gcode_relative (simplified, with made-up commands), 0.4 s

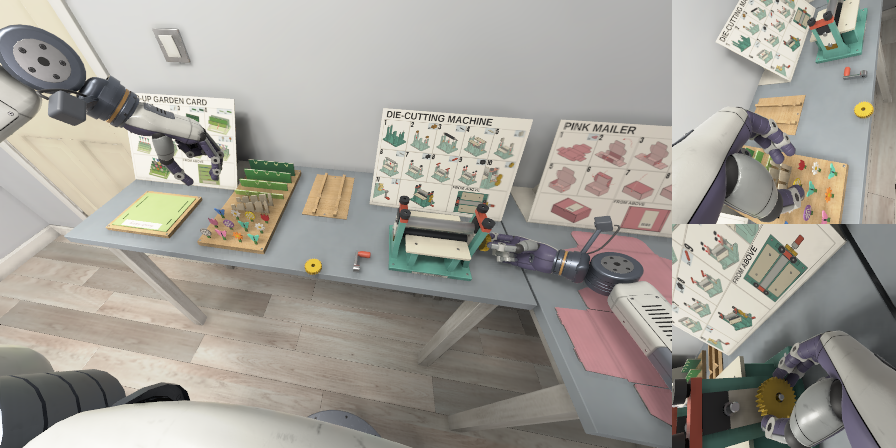R 592 -276 69, -5 100 -2, 82 3 -57, 36, tips 15 18 124, 24 69 125, 6 70 126, -10 43 56, -22 42 51. L 445 368 272, 0 0 -100, -69 72 0, 31, tips 15 -24 125, 24 -70 126, 7 -69 125, -10 -40 66, -21 -39 59. Base. Camera 128 18 541, 67 16 -72, 23 -97 0

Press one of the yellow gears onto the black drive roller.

T1 G91 G1 X-0.7 Y15.2 Z-0.6 A0.0 B0.0 C0.0 S21.4
T2 G91 G1 X0.0 Y0.0 Z0.0 A0.0 B0.0 C0.0 S31.1
